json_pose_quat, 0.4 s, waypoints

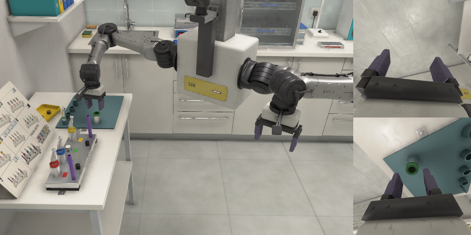R 300 -462 95, 0 0 -100, 31 -95 -1, 50. L 399 398 303, 0 0 -100, 0 -100 0, 94. Base. Camera 1210 562 851, -72 -45 -53, -54 84 2
{"right": {"position": [0.300, -0.462, 0.095], "rotation": [0.003, -0.988, -0.157, 0.002], "gripper": 0.050}, "left": {"position": [0.399, 0.398, 0.303], "rotation": [0.000, -1.000, 0.000, 0.000], "gripper": 0.094}, "base": [0.000, 0.000, 0.000]}

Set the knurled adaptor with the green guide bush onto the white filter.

{"right": {"position": [0.300, -0.462, 0.048], "rotation": [0.002, -0.985, -0.172, 0.002]}}
